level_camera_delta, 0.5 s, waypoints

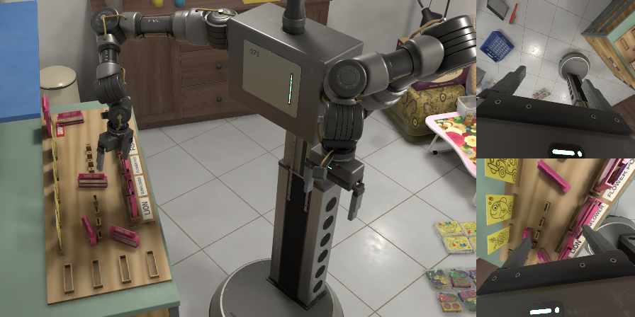R -394 1254 1542, -21 98 -5, 62 18 77, 100. L 217 866 945, 0 100 0, -70 0 71, 110. Base. Camera 1439, 1 62 78, 100 -2 0

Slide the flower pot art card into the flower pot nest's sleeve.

R439520380513439518500 L500500500 B500500500
